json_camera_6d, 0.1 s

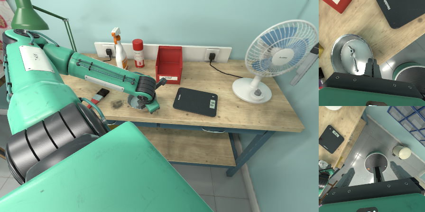R 329 -23 308, 0 67 74, 65 56 -51, 110. L -45 6 776, 3 34 94, 55 78 -30, 3. Camera 631, 0 -67 -74
{"right": {"position": [0.329, -0.023, 0.308], "rotation": [0.763, -0.478, 0.435, 0.647, 0.564, -0.514], "gripper": 0.110}, "left": {"position": [-0.045, 0.006, 0.776], "rotation": [0.833, -0.528, 0.165, 0.553, 0.778, -0.298], "gripper": 0.003}}

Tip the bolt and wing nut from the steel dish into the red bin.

{"right": {"position": [0.329, -0.022, 0.307], "rotation": [0.763, -0.479, 0.434, 0.646, 0.565, -0.513], "gripper": 0.110}, "left": {"position": [-0.045, -0.019, 0.749], "rotation": [0.835, -0.526, 0.163, 0.550, 0.784, -0.289], "gripper": 0.000}}
